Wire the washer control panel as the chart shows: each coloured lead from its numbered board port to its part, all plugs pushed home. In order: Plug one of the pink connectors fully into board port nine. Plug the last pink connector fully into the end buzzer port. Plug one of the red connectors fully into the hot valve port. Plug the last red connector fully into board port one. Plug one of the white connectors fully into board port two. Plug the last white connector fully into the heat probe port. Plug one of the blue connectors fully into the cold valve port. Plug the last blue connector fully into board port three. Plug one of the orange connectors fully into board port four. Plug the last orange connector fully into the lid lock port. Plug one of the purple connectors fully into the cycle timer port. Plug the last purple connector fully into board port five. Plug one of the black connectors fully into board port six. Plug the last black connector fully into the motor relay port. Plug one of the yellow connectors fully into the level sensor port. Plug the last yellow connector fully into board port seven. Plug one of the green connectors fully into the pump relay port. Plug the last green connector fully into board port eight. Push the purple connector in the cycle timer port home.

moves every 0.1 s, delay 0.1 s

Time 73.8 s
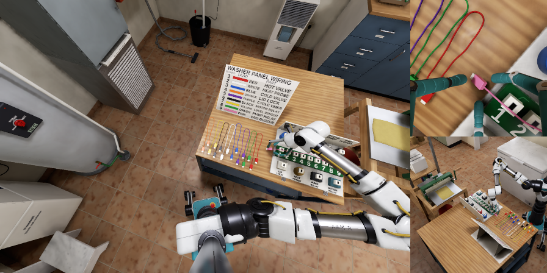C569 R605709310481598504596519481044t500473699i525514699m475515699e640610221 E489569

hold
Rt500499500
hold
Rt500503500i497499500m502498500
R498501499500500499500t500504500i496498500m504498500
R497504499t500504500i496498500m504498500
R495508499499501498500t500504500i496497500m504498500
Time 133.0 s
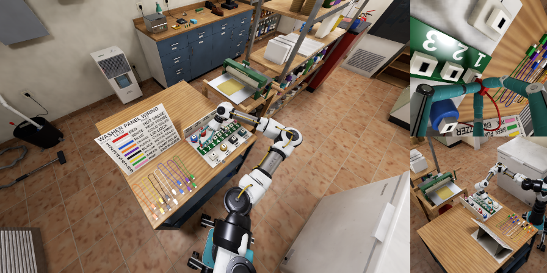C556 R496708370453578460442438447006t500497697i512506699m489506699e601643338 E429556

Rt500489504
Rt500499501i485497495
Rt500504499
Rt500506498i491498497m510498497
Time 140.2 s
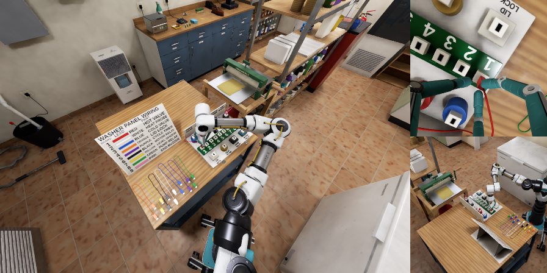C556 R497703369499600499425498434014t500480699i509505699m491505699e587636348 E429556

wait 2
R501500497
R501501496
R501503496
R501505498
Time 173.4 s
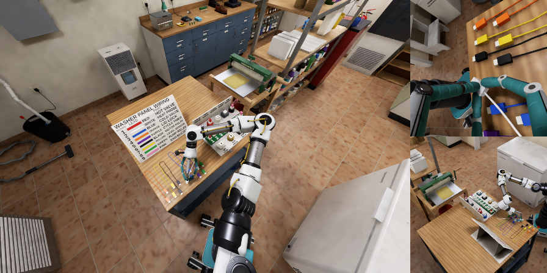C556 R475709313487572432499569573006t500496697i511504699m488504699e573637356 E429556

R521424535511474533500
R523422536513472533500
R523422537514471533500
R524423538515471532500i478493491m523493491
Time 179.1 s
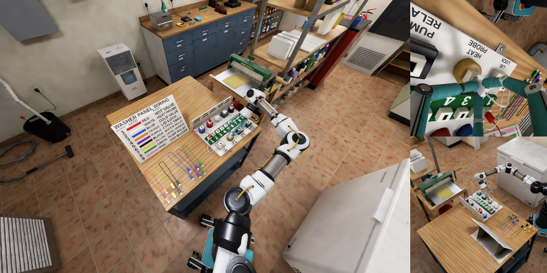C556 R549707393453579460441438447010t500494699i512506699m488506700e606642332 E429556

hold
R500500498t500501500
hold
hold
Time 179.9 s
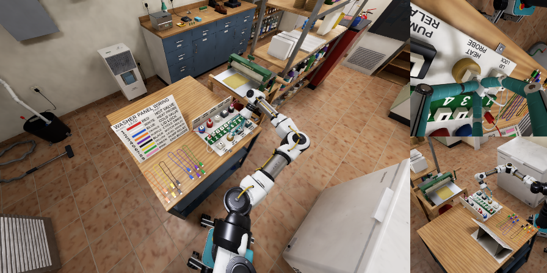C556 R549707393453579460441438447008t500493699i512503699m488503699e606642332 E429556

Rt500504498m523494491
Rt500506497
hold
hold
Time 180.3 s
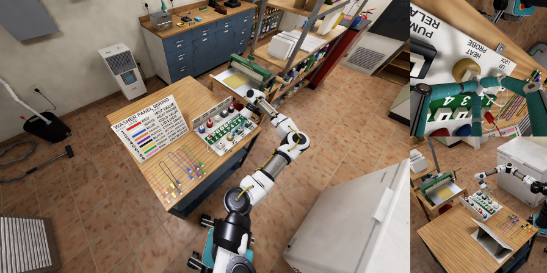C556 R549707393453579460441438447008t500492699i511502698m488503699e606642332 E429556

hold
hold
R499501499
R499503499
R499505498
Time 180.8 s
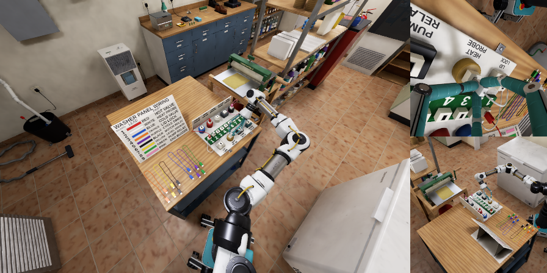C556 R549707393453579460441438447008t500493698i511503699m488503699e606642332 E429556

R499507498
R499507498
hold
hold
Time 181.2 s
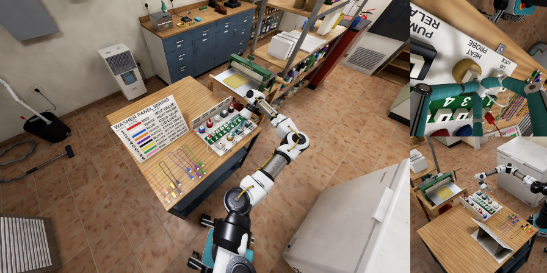C556 R548708393453579460442438447007t500495697i511505699m488505699e606642333 E429556

hold
hold
R500502499
R500500499
R500499499
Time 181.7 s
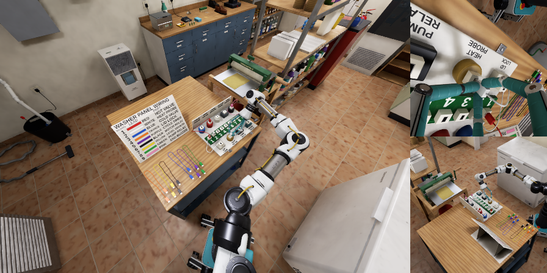C556 R548708393453578460442438447007t500495697i511505699m488505699e606642333 E429556

hold
Rt500498502
Rt500498503
Rt500498504m523492491
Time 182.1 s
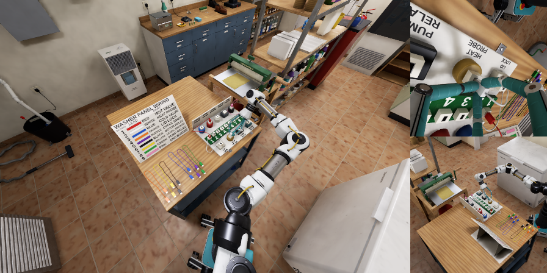C556 R549707393453579460442438447008t500493699i511504699m488504699e606642333 E429556

hold
Rt500502500
R500502499t500504497
R500503499
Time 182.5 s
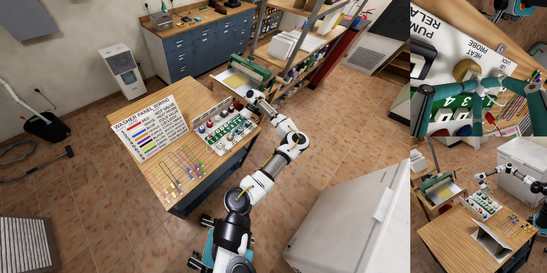C556 R549707393453579460441438447009t500492701i511504699m488504699e606642332 E429556

R500504499
R500505499t500502499
R499506499t500503498
R499506498t500503497
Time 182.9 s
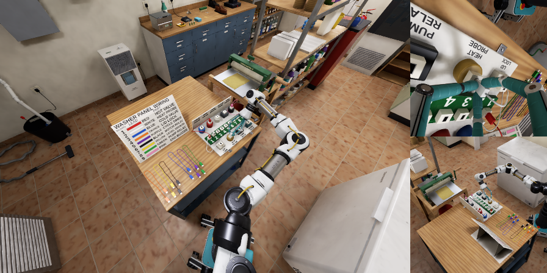C556 R549708394453579460442438447009t500493699i511504699m488505699e606642333 E429556

R499506498t500504497
Rt500504498
Rt500503500m523491491
R499503499
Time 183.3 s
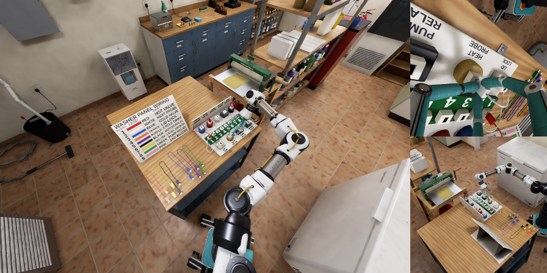C556 R549708394453578460442438448007t500495697i511505699m489505699e606643333 E429556

R499500499
R499499499
hold
R500499498
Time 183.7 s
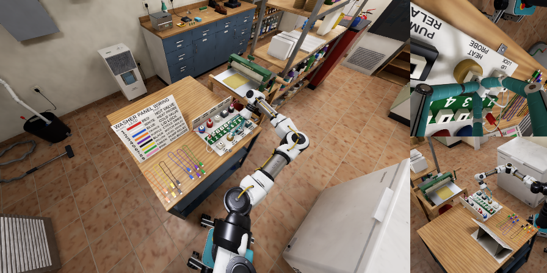C556 R549708394453579460442438448007t500494698i512504699m488505699e606643333 E429556

hold
hold
Rt500487500i507504500m493504500
Rt500488499i512507500m487507500
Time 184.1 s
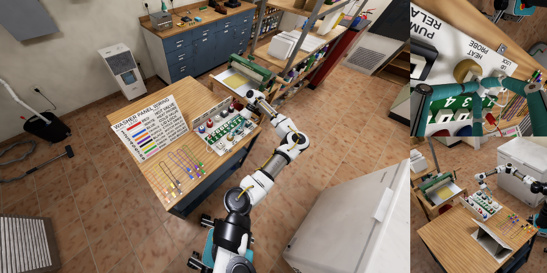C556 R549708393453579460441438448008t500494698i512504699m488504699e606642332 E429556

Rt500489498i514508499m486508499
Rt500494500i509506500m491506500
Rt500498502i498501501m502500501
Ri494499501m507498501
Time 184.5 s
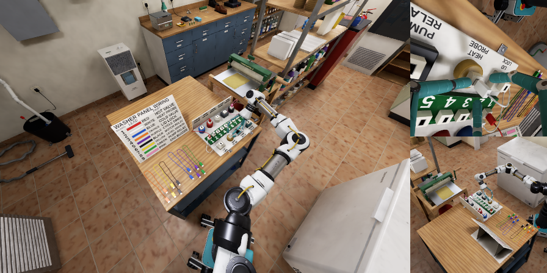C556 R549708393453579460441438447038t500480697i525512698m475512698e606642332 E429556

Ri493498501
Rm504499500
hold
hold
hold
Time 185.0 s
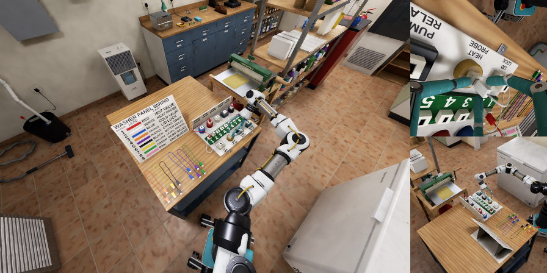C556 R549708393453579460441438447027t500480699i517510699m482510699e606642332 E429556

R500495499504500496500
R500491498507500492500
R499487497511500487500
R498484496514500483500
R495483494520500476500
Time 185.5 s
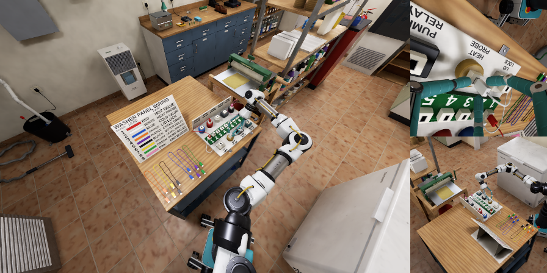C556 R549707393459584464438445444027t500480699i517510699m482510699e607639330 E429556

R493482492525500471500
R491484491526500471500
R492486492522500476500
R494492495515500484500
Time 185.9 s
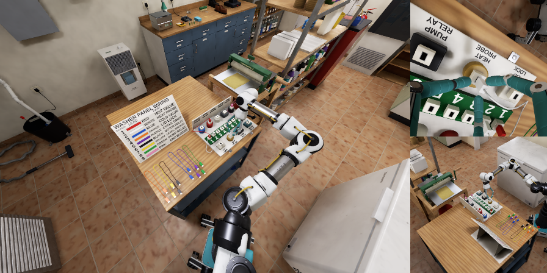C556 R549703393485598486427480435027t500480699i517510699m482510699e609628323 E429556

R497495497
hold
hold
hold
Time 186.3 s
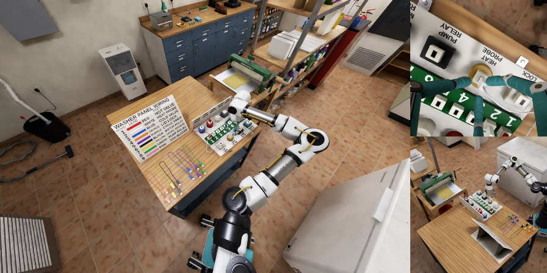C556 R549701393499600499425499434027t500480699i517510699m482510699e608622322 E429556

hold
Ri496498501m504498501
hold
Ri496497500m504498501
Ri494497499m505497500
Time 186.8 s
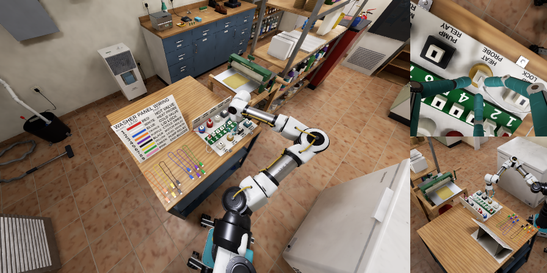C556 R548701393499600499425499434022t500480699i514508700m486508700e608622322 E429556

Ri494496499m506497499
Rm505497499
hold
hold
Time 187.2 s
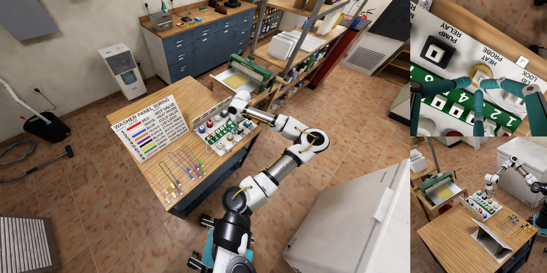C556 R548701393499600499425499434013t500480699i508504699m492505699e608622322 E429556

hold
R500500497
R499502496
R499504496
R500505497
R501507500
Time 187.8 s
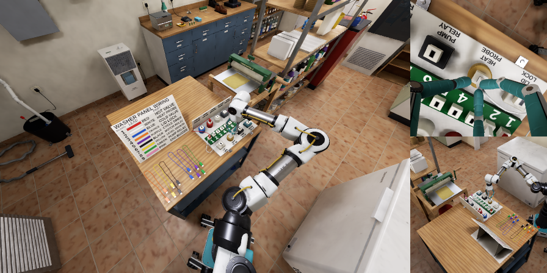C556 R548702392499600499425499434012t500480699i508504699m492505699e609622321 E429556

R502509501
R503513502i500501501m501500501
R503516502i499503502m502501502
R502516501i498504502m503502502
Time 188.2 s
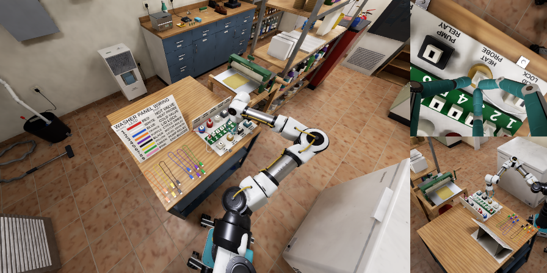C556 R548703393499600500425499434010t500480699i507502698m493503698e608623322 E429556

R501514500499500500500i498506502m502504502
R500507499i499505502m500505502
R500502499
R500501499
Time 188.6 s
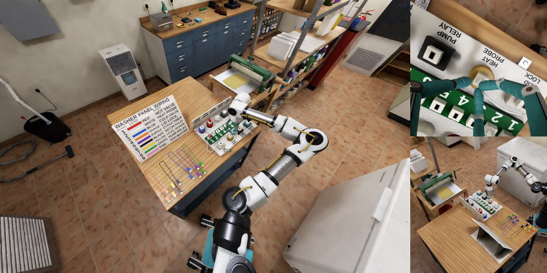C556 R549704395498600500425499434009t500480699i505504698m495503698e609623324 E429556

hold
R499501498i504499501m495500501
Ri506497502m493498502
Ri507496502m491498502
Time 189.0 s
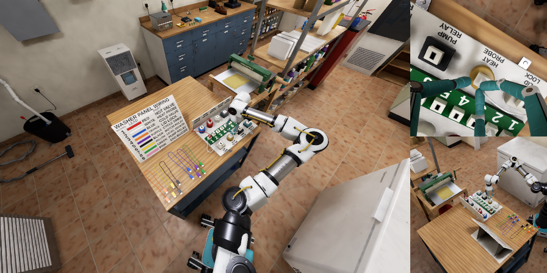C556 R549704394499600499425498434010t500480699i506505699m495505699e608623323 E429556

Ri508497502m491499502
Ri507499502m492501502
R501502499i506502502m495504502
R501496499i503501501m502501500
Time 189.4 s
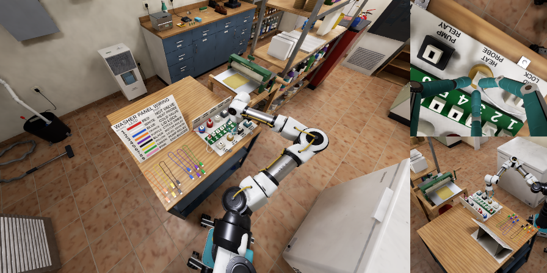C556 R548704393499600499425498434016t500480699i509501699m486502701e608623322 E429556

R501487499i499500500m505498498
R497473496500501500500t500499500i500501500m504498498
R489458490499503501500t500495500i504504500m496503499
R476451481497508502500t500490500i513510500m489509500
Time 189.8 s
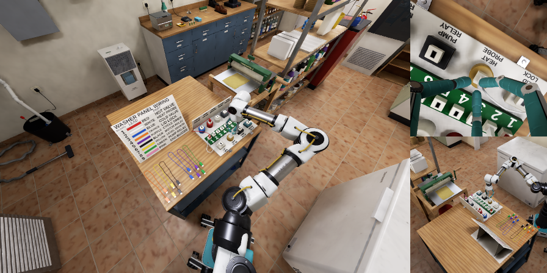C556 R548701393499600499425498434014t500480699i509502699m489503699e608622322 E429556

R463452471494514504500t500488500i515511500m486510500
R452463463489522504500t500493500m491507500
R444478458483529503500t500499500m496504500
R440492457479533499500t500503500
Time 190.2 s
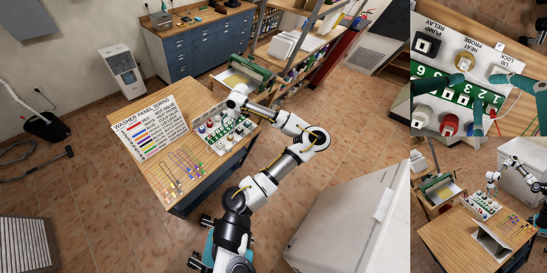C556 R538687386495600494417493444044t500468699i523513699m476512699e606618322 E429556

R439501457476535494500t500504500
R440505458477535488500
R441506459478534482500
R442507460480532476500
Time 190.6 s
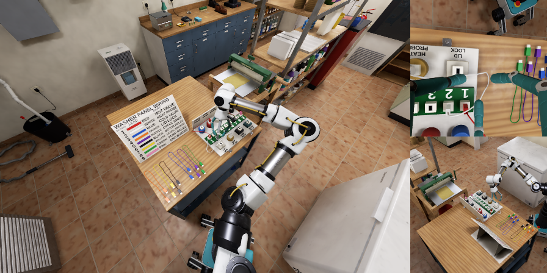C556 R519685371494596474403489480044t500472699i525514699m476514699e596614331 E429556

R442507461483530471500
R446507463487527469500
R453506467491522470500e439521542
R460505471495518472500e444523535
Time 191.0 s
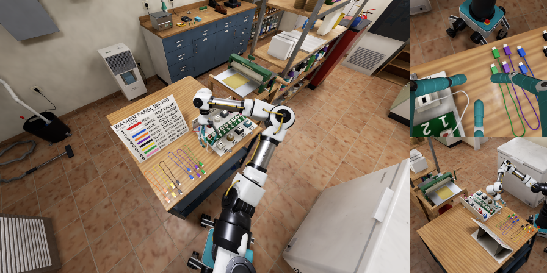C556 R502687357510589455402517513044t500472699i525514699m476514699e576613345 E429556

R465504474498516474500
R467504476501514475500
R468504476502512476500
R467507475504511475500
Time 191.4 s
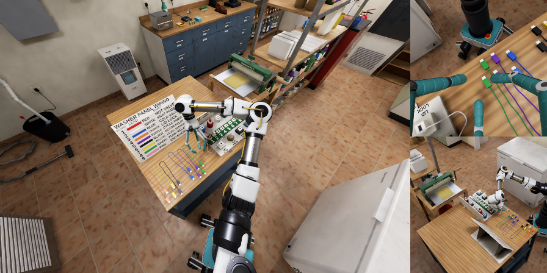C556 R492688348527582449416546529044t500472699i525514699m476514699e559617354 E429556

R464514473507511473500
R461524471509510473500e410479492
R464537472508508478500
R471546477506505485500
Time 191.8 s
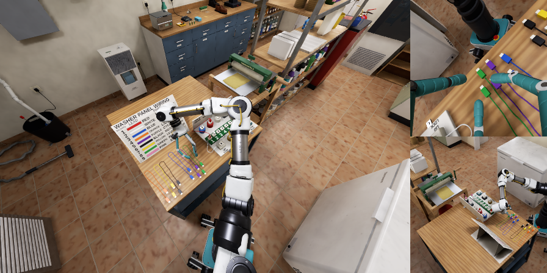C556 R482691341544575450437565542044t500472699i525514699m476514699e534608353 E429556

R481551483503503492500
R487550488
R491545491
R493537493
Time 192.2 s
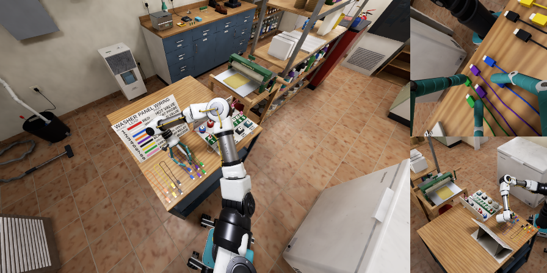C556 R475706335552570452449571548044t500472699i525514699m476514699e516610352 E429556

R496523495
R498512496
R500503498
hold
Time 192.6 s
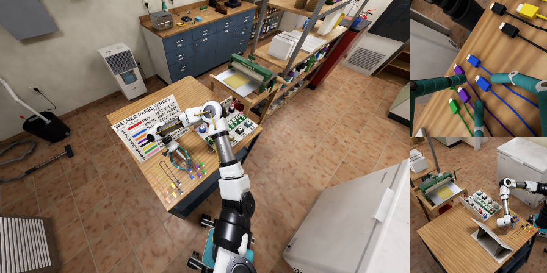C556 R473716333552570451449571548044t500472699i525514699m476514699e512614353 E429556

hold
R502501498t500503500i497499500m503498500
R503504497t500504500i496498500m504497500
R505508495t500504500i496498500
R506510494t500504500i496498500m504498500
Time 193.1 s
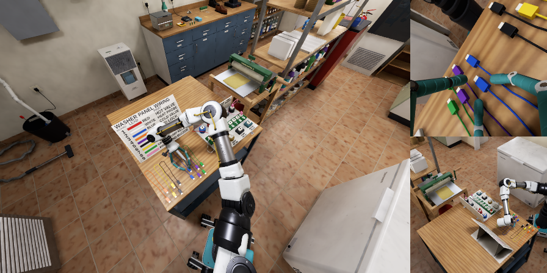C556 R473717333552571451448571548038t500475699i523513699m478513699e512614353 E429556

R506511495t500504500i496498500m504498500
R504510496t500504500i496498500m504498500
R502507498t500504500i496498500m504498500
R501504498t500504500i496499500m504498500
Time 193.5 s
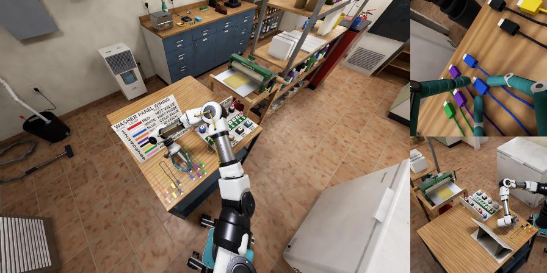C556 R474720332552570451448571548027t500480699i518509699m483510699e512616354 E429556

Rt500504501i496500501m504499501
Rt500504501i496501501m504500501
Rt500505500i496501501m504500501
Rt500506499i499503500m501502500
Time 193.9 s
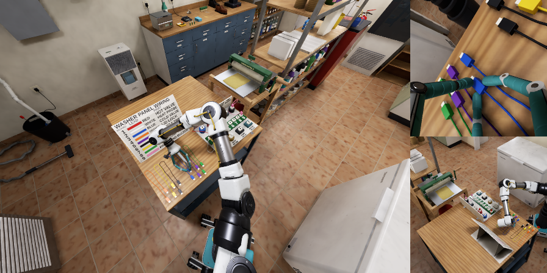C556 R474721332551571451448571548017t500485700i515504699m487505699e511616354 E429556

Rt500506500
Rt500505500i499504500
Rt500505500i500504501
Rt500505498i493500499m508498498
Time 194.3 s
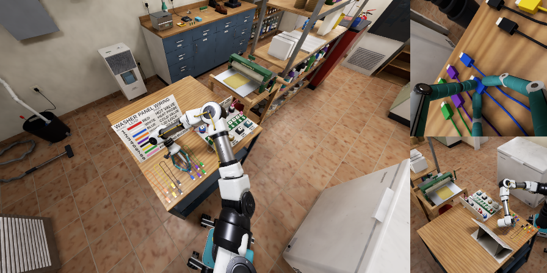C556 R474721332551571451448571548011t500492700i514504699m488505699e511616354 E429556

Rt500507497i490498498m511496497
hold
Rt500508497i489498497m511496496
Rt500508497i487497497m513495496
Rt500509497i486496496m514494495
Rt500510496i485495495m515493494
Rt500511496i483495495m517493494
R501500499501500500500t500512495i482494494m518492493
Rt500513495i481493493m519491492
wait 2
R501489500
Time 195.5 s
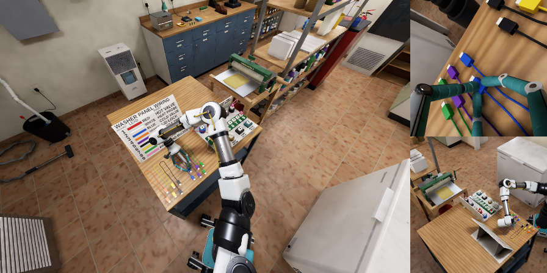C556 R474721332552571452449571548007t500495698i513503699m490504699e511616354 E429556

R502475501500500501500
R504454507498499502500
R506436514497498505500e529484499
R509425523494497508500e538486500
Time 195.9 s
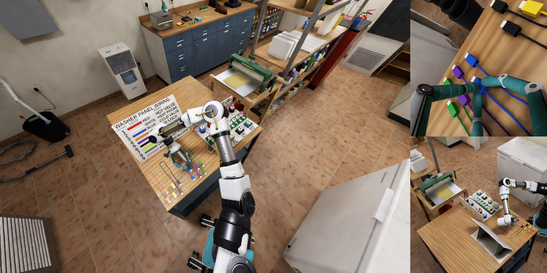C556 R475716333551571451448571548006t500497697i513504699m490504699e515614354 E429556

R512423532491496513500e545493503
R517435542485493521500
R521452550482489530500
R523472554481486537500
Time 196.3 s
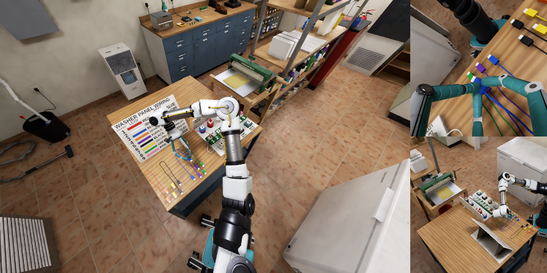C556 R477693342544573447437567540006t500497697i513504699m490504699e530610355 E429556

R523486555484485541500
R523494553488484542500
R523497551492484542500e542555508
R521498545497485539500e531542505
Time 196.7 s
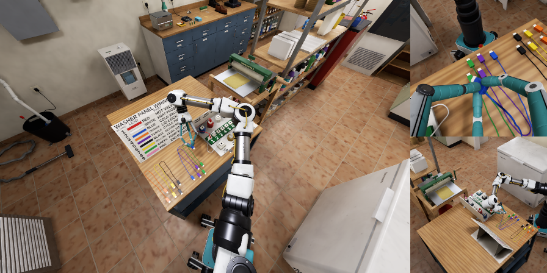C556 R482686359520575437410539518006t500497697i513504699m490504699e549628360 E429556

R519498539500486535500e524529501
R516498535503487531500e520515497
R517498537506486533500e520498494
R520498543511484536500e522486491
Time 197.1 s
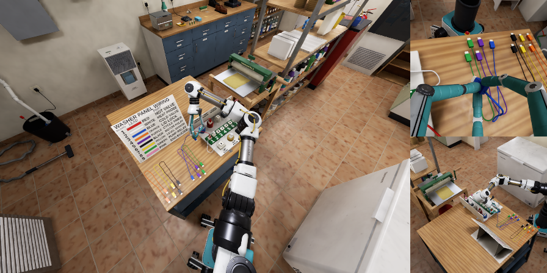C556 R485686373498577436400499502006t500497697i513504699m490504699e559640361 E429556

R524498548516482538500e523484490
R525499551520480538500e522490490
R524500552524479536500e519495493
R522501551526478533500e517499492
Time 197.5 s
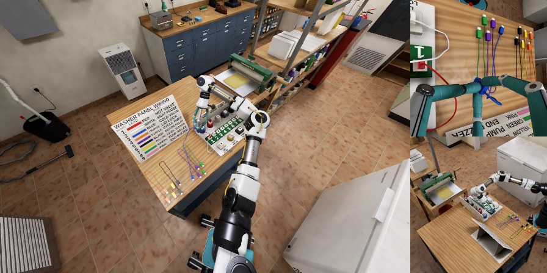C556 R490686388477580445409462482006t500497697i513504699m490504699e567634357 E429556

R520510546525481527500e513504495
R517522539522485520500e508510500
R512531527515490512500
R507533516
